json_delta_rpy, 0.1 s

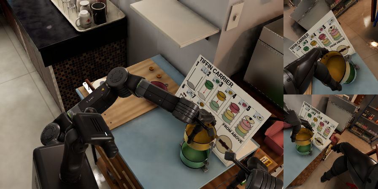R 585 -229 255, -11 27 -96, 92 39 0, 96, tips 15 -12 123, 21 106 124, 4 106 125, -13 107 122, -28 104 102. L 605 1 186, 0 -1 -100, -97 -24 0, 96, tips 16 19 120, 22 -111 120, 4 -109 125, -12 -105 122, -28 -104 102. Base. Camera 111 -484 1088, 30 62 -73, 90 -43 1

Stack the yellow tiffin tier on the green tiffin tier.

{"left": {"position": {"x": 0.3, "y": -0.4, "z": -1.1}}}
